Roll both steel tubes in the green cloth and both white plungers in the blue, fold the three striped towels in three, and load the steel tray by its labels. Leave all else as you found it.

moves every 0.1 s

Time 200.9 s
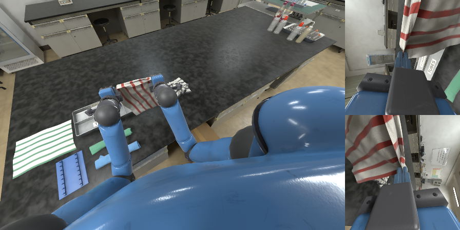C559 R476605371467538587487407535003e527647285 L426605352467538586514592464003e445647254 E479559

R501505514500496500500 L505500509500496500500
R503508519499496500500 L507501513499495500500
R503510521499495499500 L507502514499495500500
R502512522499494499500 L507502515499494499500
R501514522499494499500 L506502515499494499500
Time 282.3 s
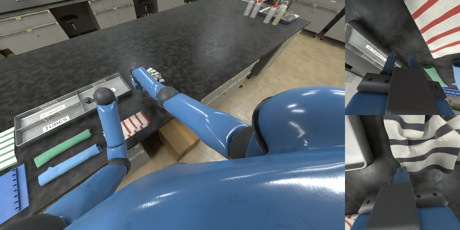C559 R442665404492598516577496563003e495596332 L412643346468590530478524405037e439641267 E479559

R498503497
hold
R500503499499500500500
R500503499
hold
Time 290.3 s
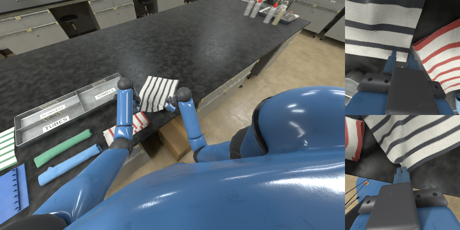C559 R493657358465590527550494586003e539650281 L439666364500600503488503401028e442630285 E479559

L499502496499500500488
L499502496
L500502496499500500494
L500502496
L500502496500500500495
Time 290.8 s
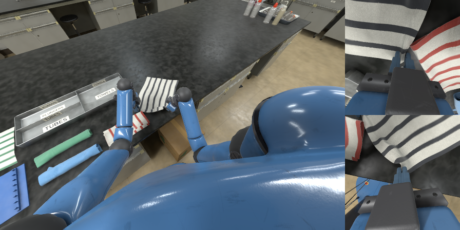C559 R493657358465590527550494586003e539650281 L439666362500600503488503401012e442630284 E479559

hold
L499502497499500500496
L499502496
L499502496499500499495
L499502496
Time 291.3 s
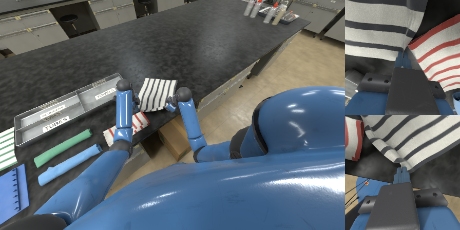C559 R493657358465590527550494586003e539650281 L438666361501600502488502401003e442631283 E479559

hold
L500502498
hold
L500503499
hold
hold
L500502499
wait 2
R501499500501497499500 L501499499501500501500
R502499500502493497500 L501496499503500501500
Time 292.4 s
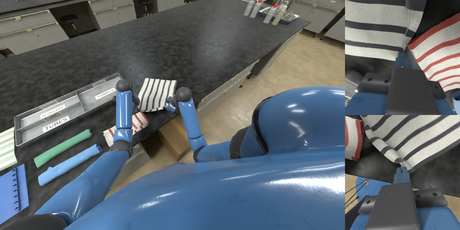C559 R493657358465590527549493587003e539650281 L438666360500600503488503401003e442632282 E479559

R503499500502491496500 L502493500504499500500
R504499500502491496500 L503491500504498500500
R505498500503490496500 L504490500505498500500
R506497501503490496500 L505490500505499500500
R507497501503489495500 L506490500505498500500
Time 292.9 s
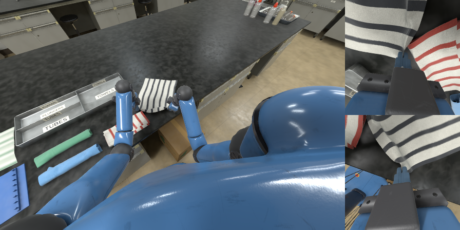C559 R496656358467591525531486594003e539649283 L440661360500599511490511401003e443634280 E479559

R508497501504489495500 L507489500506497500500
R509496501504489495500 L508489500506497499500
R510496501504489495500 L508489499506497499500
R510496502505489494500 L509490499506497499500
R510496502505490495500 L509491499506497499500
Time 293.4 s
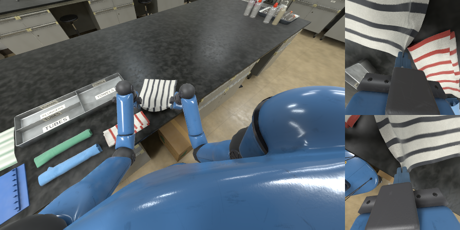C559 R501654359471592526509476597003e539649284 L445655360500597522496522403003e445636276 E479559

R512496503505490495500 L510491498507496498500
R513495504505491495500 L513491497507495498500
R516494506505492496500 L517492494506494498500
R520493508506492496500 L521492492506493497500
R522492509507492496500 L524492490507491496500
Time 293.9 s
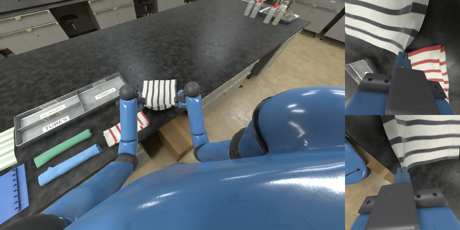C559 R509651362474592530490467594003e540649285 L453651357501594534507534406003e448640271 E479559

R523491510507492496500 L526493488507491496500
R522492509507492497500 L526494486507491496500
R521493508507492497500 L525494486506491496500
R519494506507492497500 L524495485505492496500
R517495504507492498500 L522495485504492497500
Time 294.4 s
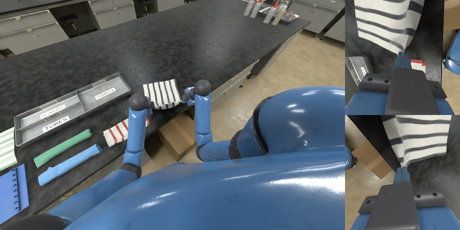C559 R521647366474589538474456586003e543649285 L467647350501589546526544414003e453644261 E479559

R515497502507492499500 L522496484504492497500
R515497501507492500500 L522497483504492496500
R514497500508492501500 L521498483504493496500
R512497499508492502500 L520497483503494497500
R511497499506493501500 L519497484503494497500
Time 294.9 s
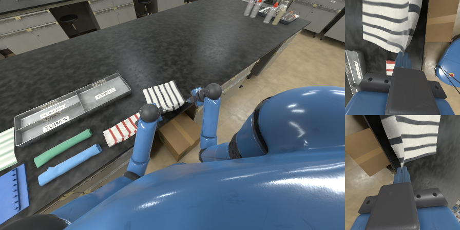C559 R528646367467583546462444574003e546650280 L478646341499585552540548422003e456647253 E479559

R510497498505493501500 L517498485502494497500
R508498498505494501500 L515498486502495497500
R508498497504495501500 L515497487502495497500
R508497497504495501500 L514498487501495498500
R507498497503495501500 L513498488501496498500
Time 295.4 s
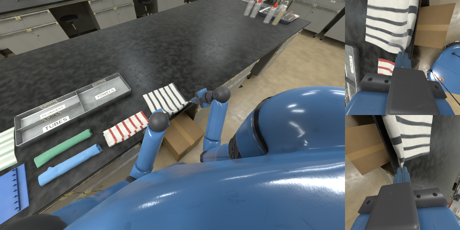C559 R533644365460578548455438564003e548651277 L487644333498583555550549428003e458648248 E479559

R505499498502496500500 L510499491501497498500
R503499498502498500500 L507499493501498499500
R501499499501499500500
L501499499
hold
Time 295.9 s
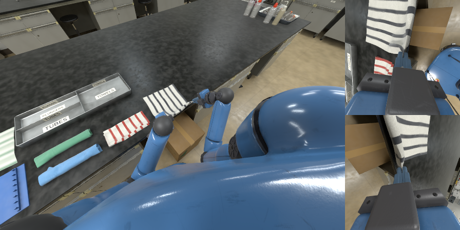C559 R535644365458577549453436561003e548651276 L490644330497583556553549431003e459648247 E479559

hold
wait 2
R500500499 L500500500
Re499497496 L500501500e498497497
Re499492493 Le496493494
R500500500e498488491 Le495489492
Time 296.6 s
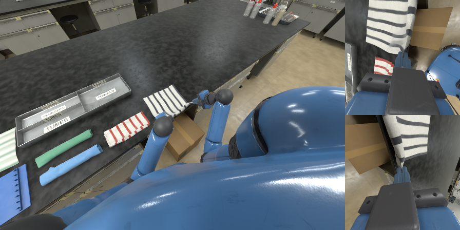C559 R535646365458577549453436561003e548652275 L490647330497583556553549431003e458649246 E479559

Re498485489 Le494487491
Re498484488 Le494485490
Re498483488 Le494485490
Re498484489 Le494486491
Re498486492 L500499500e496488493
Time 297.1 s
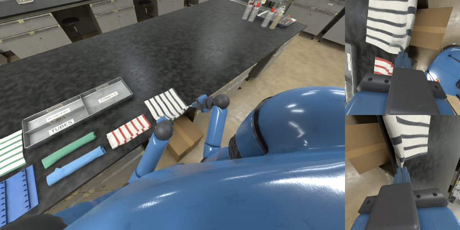C559 R535656365458577549453436561003e546652269 L490656330497583556553549431003e455650241 E479559

R500499500e499490495 Le497491495
Re500494497
hold
hold
hold
R499499501498501498500 L498499502499500500500
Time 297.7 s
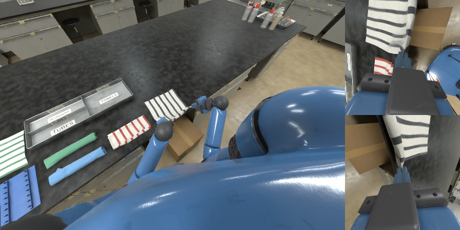C559 R535658365458577549453436561003e546651267 L490658330498583556553549431003e454650240 E479559

R498499501495503496500 L495499505497501500500
R497500502493505494500 L493500507496502500500
R496501503492505493500 L491500508495502500500
R496500503491504493500 L490501509494502501500
R496500503491504493500 L491500509494501501500
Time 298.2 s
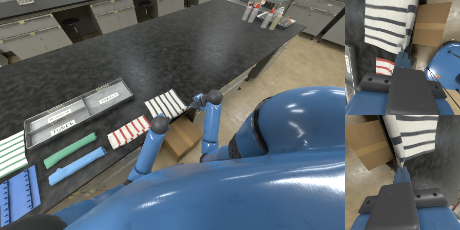C559 R533658366471586541452450572003e546651275 L486658334499587549550543425003e455649245 E479559

R495501504492504493500 L491500509494501501500
R494501505492503494500 L491500509494501501500
R494501506493501495500 L491501509495500500500
R494501508495500496500 L491502509495500500500
R494503509496500497500 L492503509494499500500
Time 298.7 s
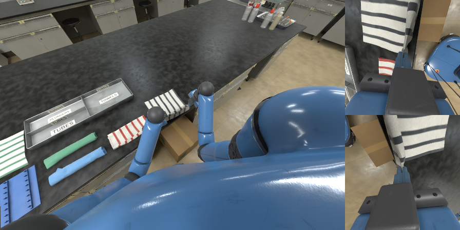C559 R530659369482594530451465580003e545649286 L481659339498592540549535420003e456647253 E479559

R494504509496500497500 L493504510494499500500
R494506511496500497500 L494506511494499500500
R493507512496500498500 L494507511494499500500
R493507512496500498500 L494507511494499500500
R493508511496500498500 L494508510494499500500
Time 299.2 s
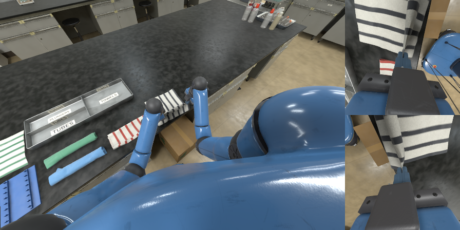C559 R527662375486597522449474582003e542647294 L478662345498596529551526418003e457643261 E479559

R493509510496500498500 L494509510494499500500
R494510510495500497500 L494510510494499500500
R494512510494500497500 L493512510493499499500
R493514511494500498500 L494514510493499499500
R494514510494500498500 L494514510493500499500
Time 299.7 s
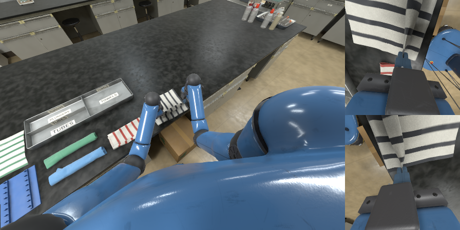C559 R523669381491599512448485584003e540643302 L474669351498599516552515416003e457640269 E479559

R495513508493500498500 L494513509493500498500
R496511506494500498500 L496511507493499498500
R497509505495500497500 L497510504494499499500
R497507503495499497500 L498507503495500499500
R498506503496499498500 L498506503495500499500
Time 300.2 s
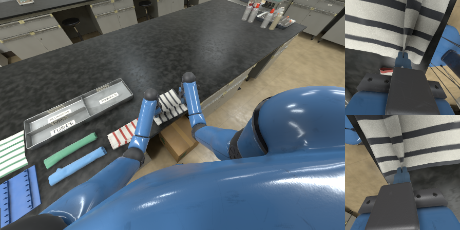C559 R521675384495600501447497585003e537640309 L472675354500600504553503415003e456636276 E479559

R499505502497500498500 L498504502496500499500
R499503501498501498500 L499503501497500500500
L500501501498500500500
R500500500499500500500
L500500499
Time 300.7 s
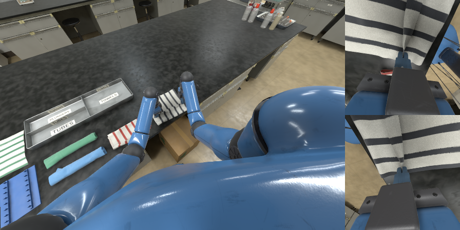C559 R520677385497600497448501585003e537638311 L472676355501600499553498415003e456633279 E479559

hold
hold
hold
R500501500501500499510 L500501500500500500510
R500501501501500499507 L500501501500500500507
R499501501501500499500 L499501501
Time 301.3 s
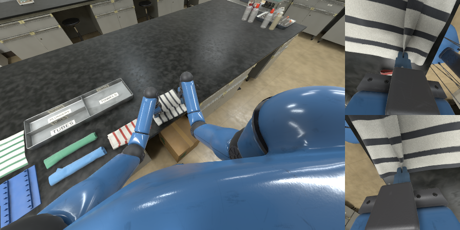C559 R520677385498600498448501585003e536638311 L472677355501600499553498415003e456634279 E479559

R499501502502500499512 L499501502501500500512
R499501502502500499500 L499501502
R499500501501500499511 L499500502501500501511
R498500501 L498500502
R498500502501500500516 L499501502501500500518
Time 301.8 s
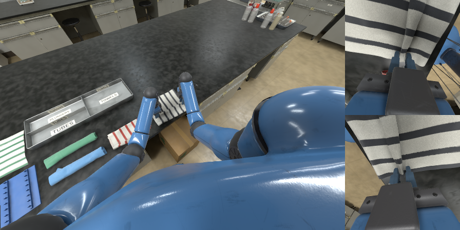C559 R519677386500600500448500585026e536638311 L471677356500600500553500415026e456633279 E479559

R498500502 L499500503
R498500502501500501506 L498500503500500500506
R497500503 L498500503
R498500503500500500503 L499500503501500501503
R498500503 L499499503
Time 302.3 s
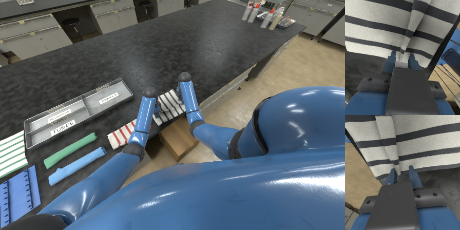C559 R518678388499600501448499585036e536638311 L470678358499600501553501415036e456633280 E479559

R497500503 L499499504
R496499502 L499500504
R496499502 L500500504
R496499502 L501499505
R495499501500500500503 L501499505
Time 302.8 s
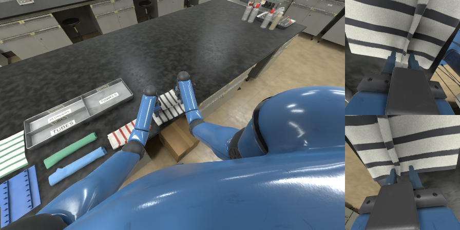C559 R516677389499600501448499585036e535637313 L470677361499600501553501415036e456631282 E479559

R495499500 L501499504
R496500500 L501499503
L501499502
hold
hold
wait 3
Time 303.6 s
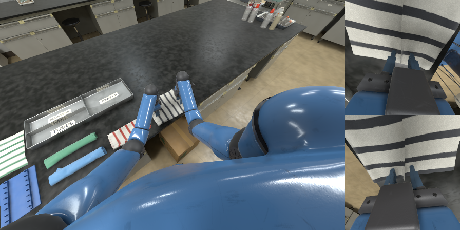C559 R515677389499600501448499585039e534637313 L471677362499600501553501415036e456630283 E479559

R499499502 L498500502
R497499505 L497500505
R496499507 L496499507
R495499508 L494499507
R495499509 L494499508
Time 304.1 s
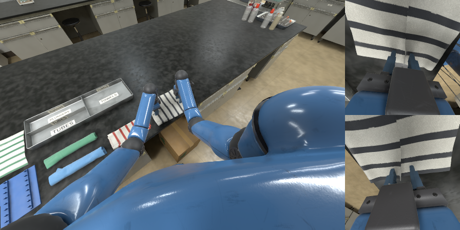C559 R513677392499600501448499585039e533635316 L469677365499600501553501415036e456628286 E479559

R495499509 L494499509
R495499509 L493499509499500499500
R495499510 L493499508
R495498511500500500500 L493499508
R495498510 L493498509
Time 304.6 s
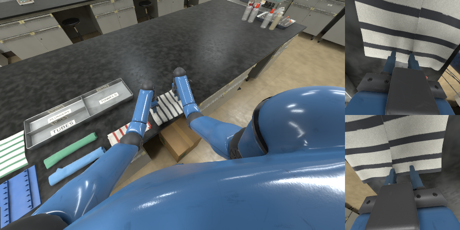C559 R510677397499600501448499585039e531631321 L465677369500600500553500415036e454624290 E479559

R494497512500500499500 L492497511
R494497513 L491496512
R493494516501500498500 L489494513501500498500
R492492518502500497500 L487492515502500497500
R491491518503500496500 L487492515502500497500
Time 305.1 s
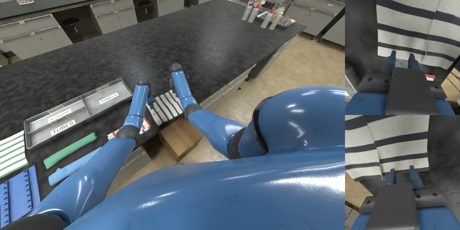C559 R507675406503600502448500585039e527623328 L459674376503600501553500415036e451618296 E479559

R491493516502500497500 L488493515
R492497515502500498500 L489497514501500499500
R493500515502500498500 L491499513501500499500
R493501514501500498500 L491501512501500499500
R493501513501500498500 L491502512
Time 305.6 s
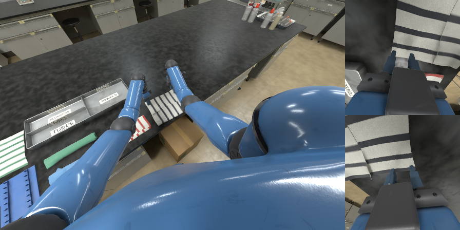C559 R502673414507600504448500585039e523613335 L454673384505600503553500415036e448610302 E479559

R494502510 L493502509
R496501507 L496501507
R498500504501500500500
hold
L500500500
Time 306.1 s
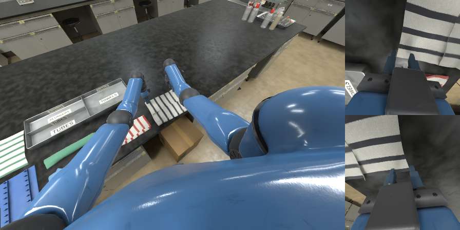C559 R500674418509599506448500585039e521607339 L452674387505600503553500415036e447604306 E479559

L499500500500500499500
hold
hold
hold
R500499499 L501499499
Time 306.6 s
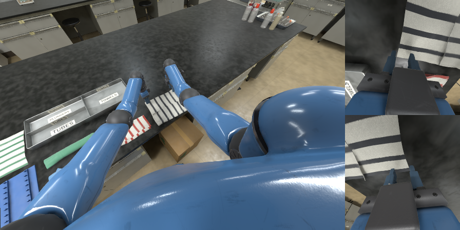C559 R501674418509599506448500585039e521607339 L451674387506600503553499415036e446603306 E479559

Re500509499 Le501511497
R500499500e501514499 L500499500e500518497
R500499500e501517499 Le501519498
Re500517500 Le500518499
Re500518500 Le500519499
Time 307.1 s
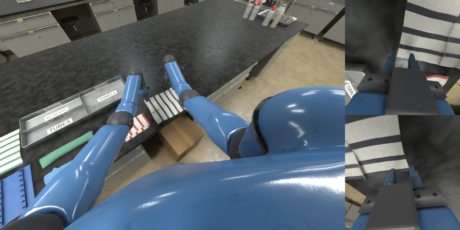C559 R501667418509599506448500585039e521607338 L452667387506600503553500415036e447604305 E479559

Re500517501 Le500519500
Re500515501 Le500517500
Re500512501 L500500500e500513500
R500500500 Le500508500
hold
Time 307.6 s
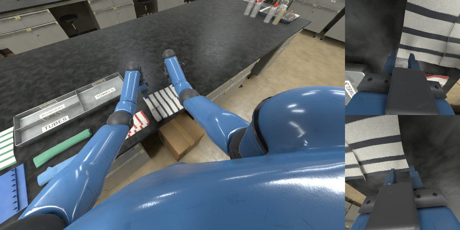C559 R500659418509599506448500585039e521607339 L452659387506600503553500415036e447605305 E479559

hold
hold
hold
R500502500499499500500 L500502500
R500504501 L500504500
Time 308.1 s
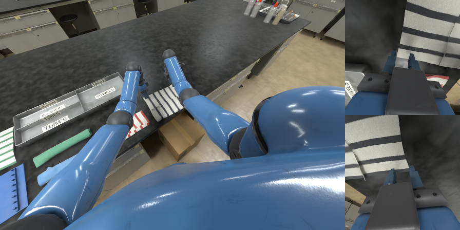C559 R500660418509600505447500585039e521607339 L452660387506600503553499415036e446605306 E479559

R500506501499498500500 L500506500
R500507501499498500500 L500507500500501500500
R499506501499498500500 L500507500
R499506501499498500500 L500506500499500500500
R499505501499498500500 L500505500
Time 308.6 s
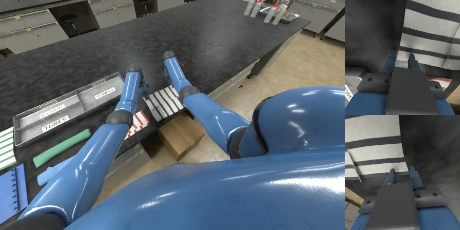C559 R500663418509600503444502583039e520604340 L452663388506600502553499415036e447604306 E479559

R500504501 L500503500
L500502500
hold
L500500499
hold
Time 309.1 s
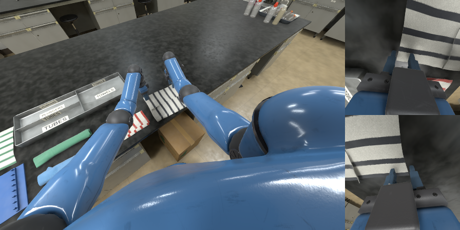C559 R500664419509600503443502582039e520603341 L451664387506600502553499415036e446603306 E479559

hold
hold
R500500500 L500501500
R500501500
L500501500
R500500500 L500502500
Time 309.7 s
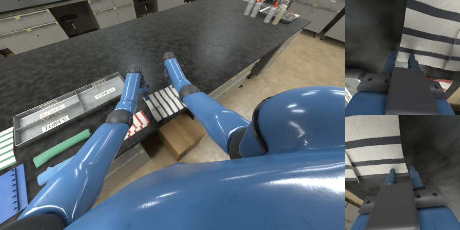C559 R500665419509600503443502582039e520603341 L451665388506600502553499415036e446603306 E479559

R500501500
hold
R500502500
R500502500500499500494 L500502500500500500497
R500502501
R499502502500500500489 L499502502
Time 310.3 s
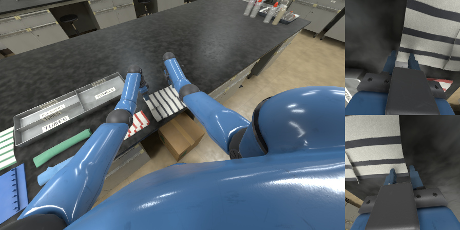C559 R500665419509600503443502582036e520603342 L451665388506600502553499415033e446603307 E479559

R499502502 L498502503500500500491
R498502503500500500493 L498502503500500500490
R498503503
R498503502500500500495 L498502502500500500493
R499503502 L498502503
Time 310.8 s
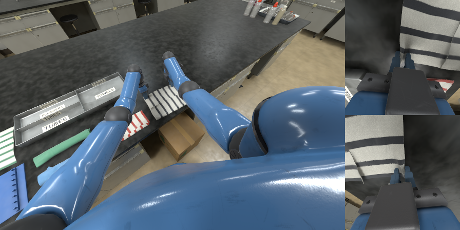C559 R499665420509600503443502582017e519599343 L451665389506600502553498415017e446600309 E479559

R498503503500500500494 L498502503500500500495
R498503503 L499502503
R498503503500500500497 L499502503500500500496
R499502503 L498502503
R499502503500500500495 L498503503500500500495
